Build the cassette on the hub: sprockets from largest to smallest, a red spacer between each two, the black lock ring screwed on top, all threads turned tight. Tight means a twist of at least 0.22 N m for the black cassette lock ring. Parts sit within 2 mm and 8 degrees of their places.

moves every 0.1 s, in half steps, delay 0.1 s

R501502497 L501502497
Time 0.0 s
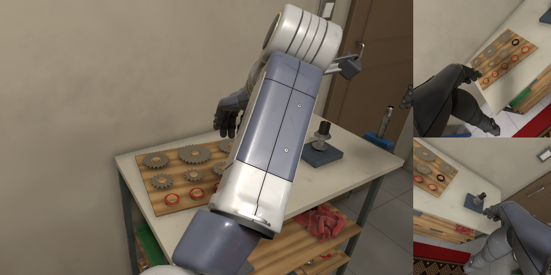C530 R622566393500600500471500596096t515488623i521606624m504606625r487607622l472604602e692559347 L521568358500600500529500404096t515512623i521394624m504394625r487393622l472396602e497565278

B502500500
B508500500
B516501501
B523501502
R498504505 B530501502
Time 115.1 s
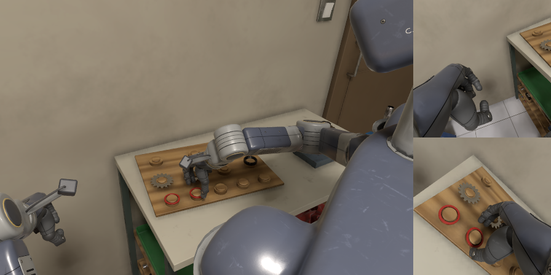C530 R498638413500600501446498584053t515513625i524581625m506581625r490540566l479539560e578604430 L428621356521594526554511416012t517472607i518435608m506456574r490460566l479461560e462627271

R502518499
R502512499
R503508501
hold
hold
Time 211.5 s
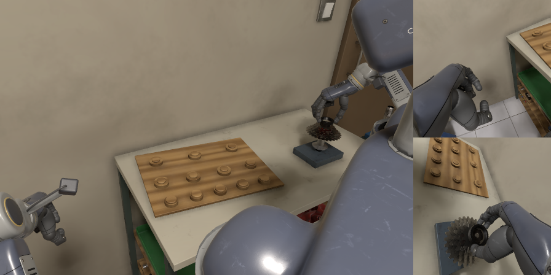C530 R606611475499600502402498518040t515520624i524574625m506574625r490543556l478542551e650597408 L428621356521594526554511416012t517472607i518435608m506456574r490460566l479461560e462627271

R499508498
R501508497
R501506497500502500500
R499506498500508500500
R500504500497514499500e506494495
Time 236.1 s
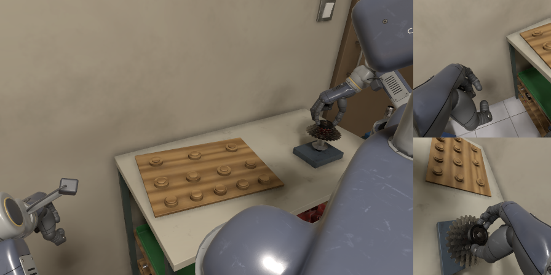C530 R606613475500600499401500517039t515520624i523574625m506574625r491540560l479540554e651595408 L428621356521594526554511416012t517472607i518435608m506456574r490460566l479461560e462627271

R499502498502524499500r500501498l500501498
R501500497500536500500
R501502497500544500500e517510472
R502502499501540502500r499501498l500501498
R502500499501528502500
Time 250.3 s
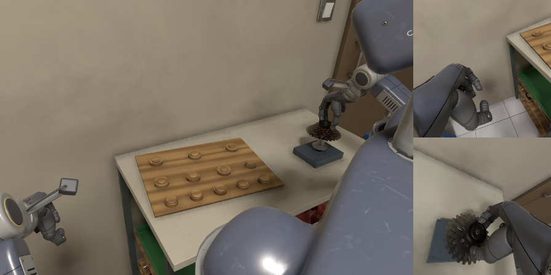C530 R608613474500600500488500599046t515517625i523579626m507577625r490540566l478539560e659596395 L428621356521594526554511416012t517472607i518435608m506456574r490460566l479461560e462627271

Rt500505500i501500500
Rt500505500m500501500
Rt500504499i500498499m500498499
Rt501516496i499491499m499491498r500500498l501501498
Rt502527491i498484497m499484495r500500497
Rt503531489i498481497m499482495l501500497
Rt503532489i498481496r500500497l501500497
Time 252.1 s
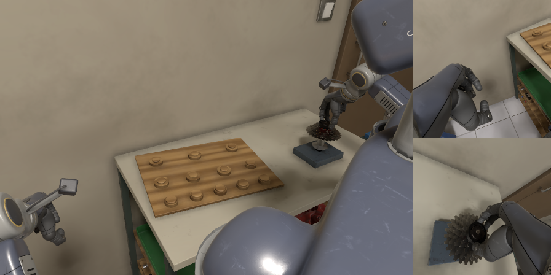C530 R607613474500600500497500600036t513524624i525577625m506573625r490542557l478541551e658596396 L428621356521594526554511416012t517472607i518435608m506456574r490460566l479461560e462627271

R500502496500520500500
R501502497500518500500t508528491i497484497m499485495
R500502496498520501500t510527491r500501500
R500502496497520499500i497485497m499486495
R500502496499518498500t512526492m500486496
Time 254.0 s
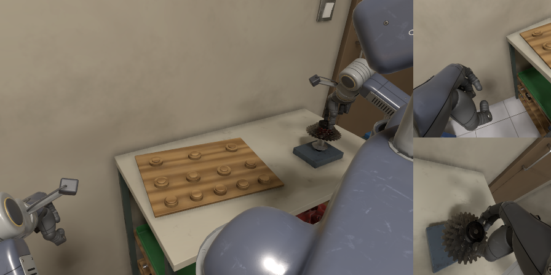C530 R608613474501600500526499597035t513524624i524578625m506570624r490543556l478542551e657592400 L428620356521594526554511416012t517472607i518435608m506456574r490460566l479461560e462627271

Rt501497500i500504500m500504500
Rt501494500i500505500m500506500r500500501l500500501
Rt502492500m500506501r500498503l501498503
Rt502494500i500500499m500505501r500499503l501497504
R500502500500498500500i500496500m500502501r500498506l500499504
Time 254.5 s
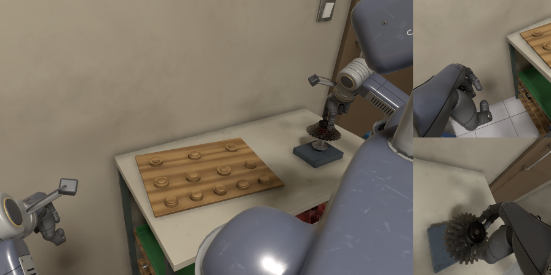C530 R608613474501600500526500597048t514517624i524583625m506577625r490542558l478541553e657592400 L428621356521594526554511416012t517472607i518435608m506456574r490460566l479461560e462627271

R493502503498494501500i500495500l500500502
R489502505498488501500r500500504l500500502
R492502502501478502500r500500502
R499502498501468502500r500500502l500500502
R501500497500456500500r500500502l501500502
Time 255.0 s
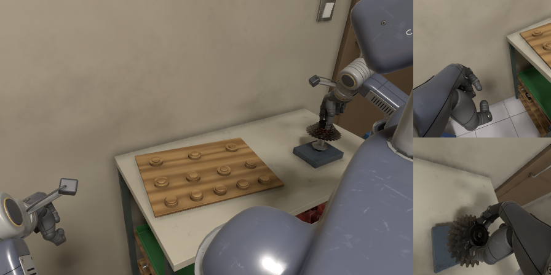C530 R606614475500600500513500599048t515515624i524578625m506578625r490541564l478540557e656593400 L428621356521594526554511416012t517472607i518435608m506456574r490460566l479461560e462627271

R502500499500452500500r500500502e507506483
R502500499501458502500
R501500497501470502500l500499501
R499502498500484500500
R501502497
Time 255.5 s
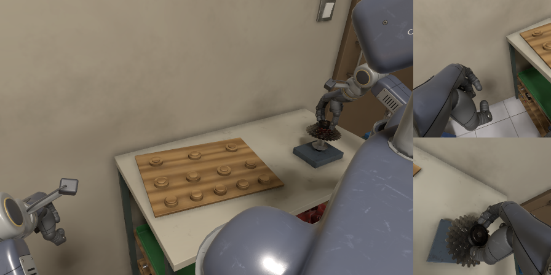C530 R606613475500600500477500597048t515515624i524578625m506578626r490541566l479539559e658596396 L428621356521594526554511416012t517472607i518435608m506456574r490460566l479461560e462627271

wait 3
Rt500502500i500498500m501498500
Rt500510500i500490500m500489500
Rt501506500i500497500m500497499
Rt501517497i499493499m500491497r500500498l501501498
R501502497t503531491i498486497m500484494r500500497
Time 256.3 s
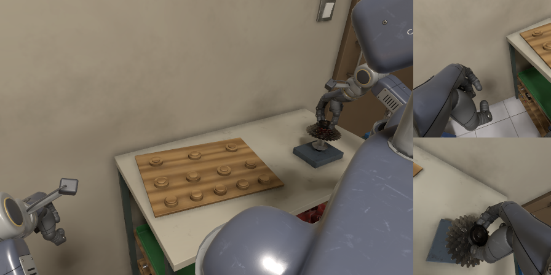C530 R606613475500600500477500597043t515518624i524575626m506577627r490541566l478539559e658596396 L428621356521594526554511416012t517472607i518435608m506456574r490460566l479461560e462627271

Rt504538486i498482495m499480492l501501497
Rt504537487m499480493r500500497
Rt504539486i498478495m499476492r500500497l500500498
R502502499i498481495l500500498
Rr500500497l500500498
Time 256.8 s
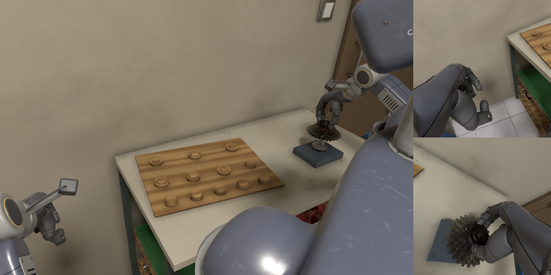C530 R606613475500600500476500597040t515520624i524573625m506578626r490541562l479540556e658597396 L428621356521594526554511416012t517472607i518435608m506456574r490460566l479461560e462627271

hold
Rt505540485r500501497l500501498
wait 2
R504500498r500501498l500501498
R504500498500502500500
R504500498500504500500
R504500498500510500500
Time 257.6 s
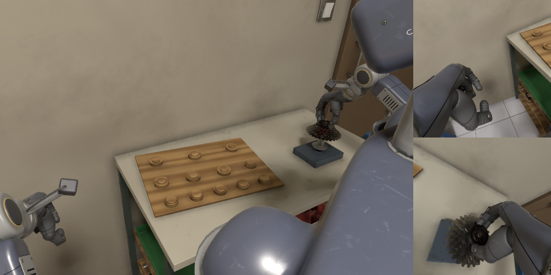C530 R606613475500600500477500597040t514520624i524573625m506578626r490542557l478542551e658596396 L428621356521594526554511416012t517472607i518435608m506456574r490460566l479461560e462627271

R504500498500518500500
R504500500499524498500
R504500500499526498500e499480512
R504500500500528500500
R506500499500530500500t511539485r499501499
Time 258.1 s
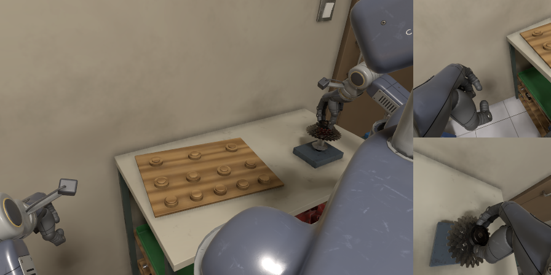C530 R605613475500600500494500600039t509521624i525572625m507579626r490542556l478542551e658595397 L428621356521594526554511416012t517472607i518435608m506456574r490460566l479461560e462627271

R506500499499526498500t514538486i497483496m499475491
R506500499499518498500
R506500499500512500500t516537487
R506500499498512501500t517536487m499476491
R499500498498512501500t515535488i496483496m498479492
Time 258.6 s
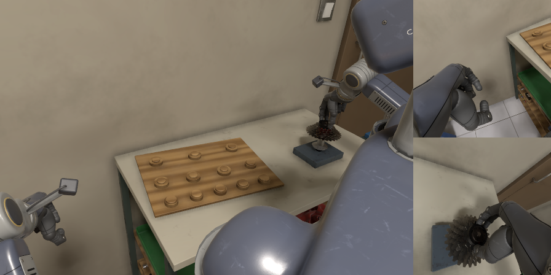C530 R607613475500600500510500599039t510521624i526573625m507577626r489543556l478542551e657594399 L428620356521594526554511416012t517472607i518435608m506456574r490460566l479461560e462627271

R497500499499510498500
R499500498499510498500t515535488m499480493
R497500499500508500500t515534488i496482495m500488496
R497500499500508500500t515533489i496483495m501489496
R497500499500508500500t516532489
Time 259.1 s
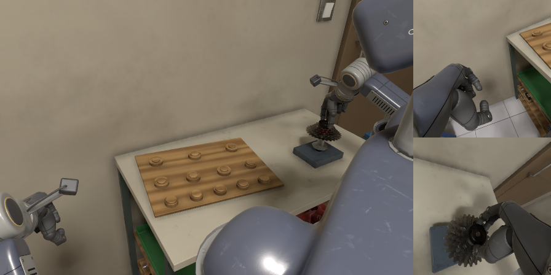C530 R607613475500600500517500598036t510521624i525573625m505571624r489543556l478542551e657593400 L428620356521594526554511416012t517472607i518435608m506456574r490460566l479461560e462627271

R497500499500508500500m500490497
Rt517533489
R496500500500506500500t517534488m499489496
R499500498500500500500
hold
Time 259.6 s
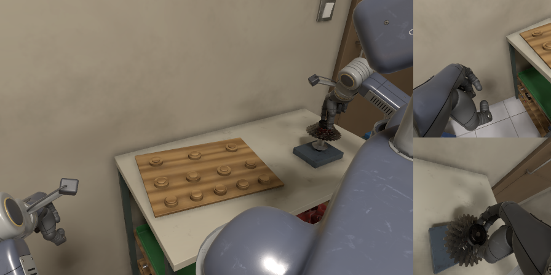C530 R607613475501600500521500598037t511521624i525574625m506571624r489543556l478542551e656592401 L428620356521594526554511416012t517472607i518435608m506456574r490460566l479461560e462627271

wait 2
Rt517534488i496481495
hold
Rt513529491i497484496m500491497
Rt505511498i499494499m500497499
Rt499500500i501500500m500501500
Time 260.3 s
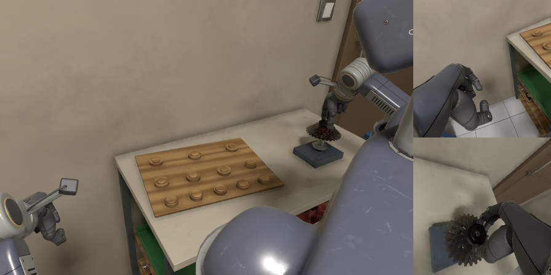C530 R607613475501600500519500598037t513521624i524575625m505571624r489543556l478542551e656593401 L428620356521594526554511416012t517472607i518435608m506456574r490460566l479461560e462627271

Rt499498500i501502500m500502500
Rt500497500i500503500m500503500
Rt501497500i500504500m500504500
Rt503496500m500505500r500499502l500499501
Rt503498500i499499500m501503501r500498506l501498505
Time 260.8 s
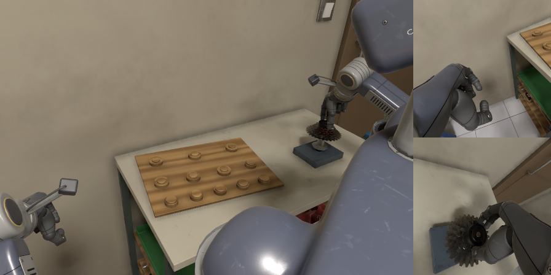C530 R607613475501600500520500598045t512516624i525578625m505575624r489543556l478542551e656593401 L428621356521594526554511416012t517472607i518435608m506456574r490460566l479461560e462627271

Rt502497500i499501500m501504501r500499505l500499504
R501490497t501496500i499503500m501505500r500499503l501498504
R501474497m500504500r501498503l501499504
R493450495t501498500r501498504l501499504
R482430491e492448524
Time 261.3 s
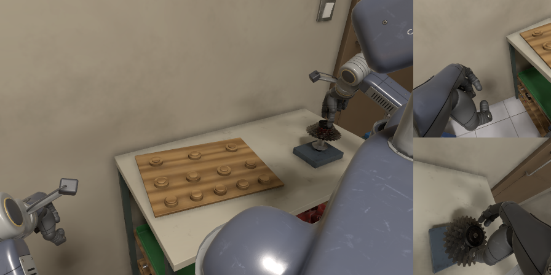C530 R607609475501600500520500598055t514512624i524581625m506582625r490540562l479539557e656591402 L428621356521594526554511416012t517472607i518435608m506456574r490460566l479461560e462627271

R460430481r500500502
R441442475
R439458474r499501501
R449470478e477458526
R468480484r500501501e491452509
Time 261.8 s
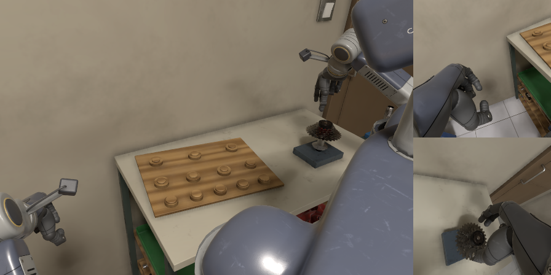C530 R594593469501600500520500598055t515511624i524582625m506582625r490540565l479539559e651579410 L428621356521594526554511416012t517472607i518435608m506456574r490460566l479461560e462627271

R481488489e495462503
R493496495
hold
R500502500
hold
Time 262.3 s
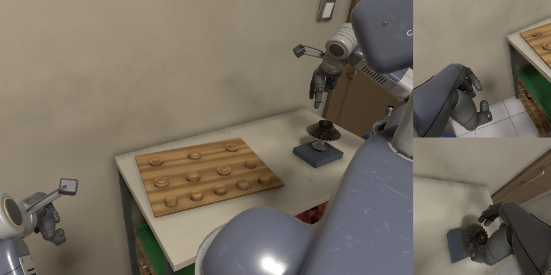C530 R590591468501600500520500598055t515511624i524582625m506582625r490540566l479539559e649572412 L428621356521594526554511416012t517472607i518435608m506456574r490460566l479461560e462627271

hold
hold
hold
hold
hold
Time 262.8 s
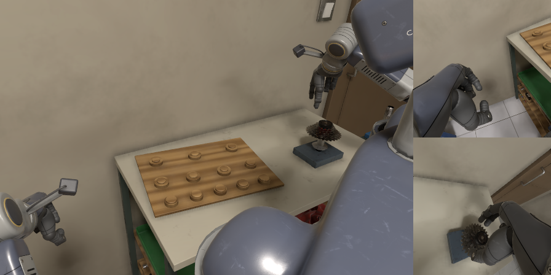C530 R590591468501600500520500598055t515511624i524582625m506582625r490540566l479539559e649572412 L428621356521594526554511416012t517472607i518435608m506456574r490460566l479461560e462627271

hold
hold
hold
hold
hold
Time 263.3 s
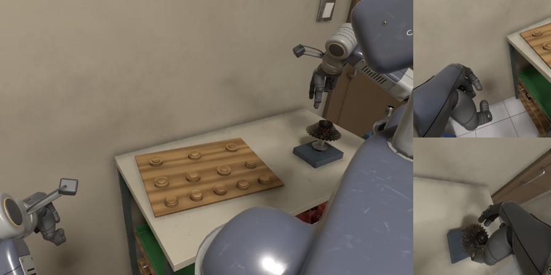C530 R590591468501600500520500598055t515511624i524582625m506582625r490540566l479539559e649572412 L428621356521594526554511416012t517472607i518435608m506456574r490460566l479461560e462627271

done
